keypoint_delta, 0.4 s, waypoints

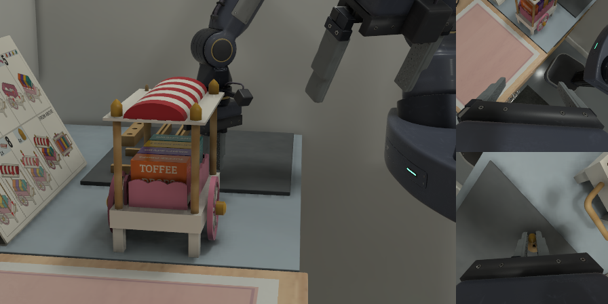R -20 403 1319, 1 100 -1, -71 0 -70, 16. L 140 129 718, -25 89 39, 85 0 53, 110. Base. Camera 444, 1 28 96, 100 -2 0

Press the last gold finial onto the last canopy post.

R498415498492500480505500517 L500500500 B500500500
